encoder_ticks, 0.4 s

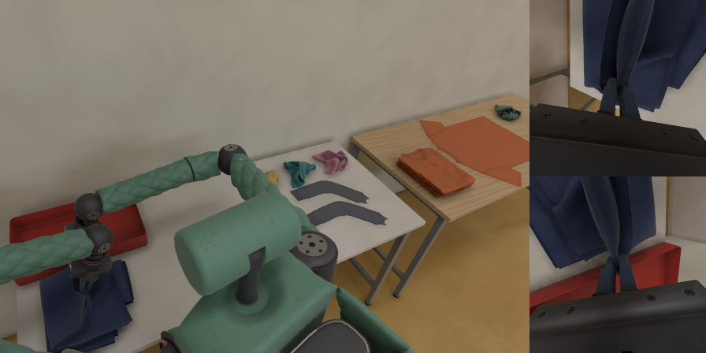R joints 84 21 -92 102 81 -66 -84, 728 155 964, 9 35 -93, 24 90 36, 8. L joints 106 41 -120 129 81 -88 72, 592 193 964, 9 35 -93, -23 -90 -36, 8. Torso joints 699. Base. Camera -188 267 1990, 51 -57 -65, -69 -72 9
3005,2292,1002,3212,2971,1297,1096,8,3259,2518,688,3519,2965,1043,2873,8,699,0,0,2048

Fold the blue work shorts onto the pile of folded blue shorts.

2958,2351,1000,3256,2920,1371,1086,6,3223,2433,666,3500,2937,1015,2948,5,699,0,0,2048
